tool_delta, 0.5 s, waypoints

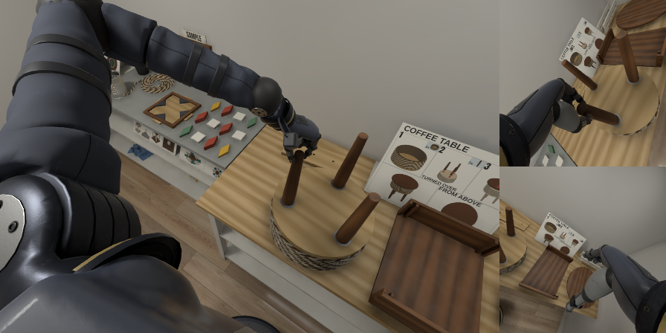R 478 190 54, 0 100 0, 60 0 80, 96, tips 15 -12 123, 21 106 124, 4 106 125, -13 107 122, -28 104 102. L 129 470 405, -1 100 1, -96 0 -29, 11, tips 17 -28 124, 15 -63 125, 7 -44 63, -10 -41 56, -22 -41 51. Base. Head 37 52. Camera 1641, 0 78 62, 100 0 0

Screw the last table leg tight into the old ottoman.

R501499500t500500500 L499501500501501558489t500468486i507534483m500499499r499499499l500500500 B500500500 E500500
